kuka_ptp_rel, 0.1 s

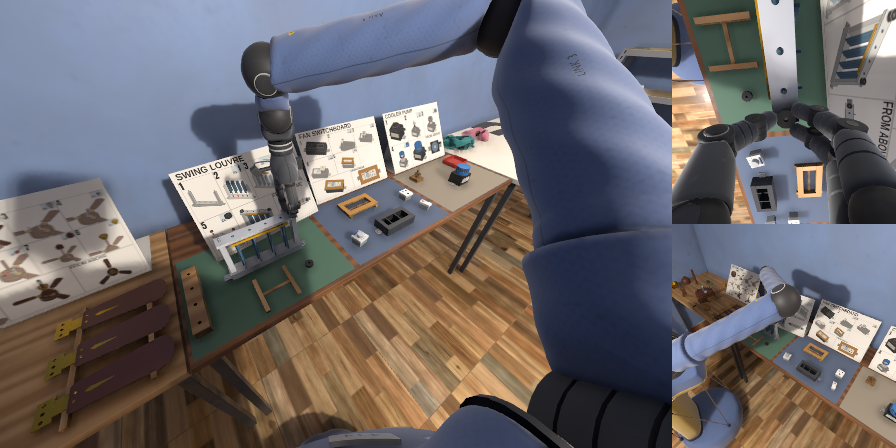R joints 118 22 -108 108 -75 23 162, 702 -11 174, -1 0 -100, 98 22 0, 17, tips 0 -21 177, 15 19 178, -15 19 178. Torso joints 566. Base. Camera 139 -23 589, 73 -17 -66, -23 -97 0

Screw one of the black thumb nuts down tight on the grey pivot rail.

PTP_REL {A1 1.00, A2 -0.33, A3 -1.30, A4 -0.03, A5 1.21, A6 0.80, A7 -2.65}
GRIP(20.7)
SET_thumb({thumb_x 0.0, thumb_y -1.6, thumb_z 0.3})
SET_index({index_x 0.0, index_y 1.4, index_z 0.2})
SET_middle({middle_x 0.0, middle_y 1.8, middle_z 0.2})
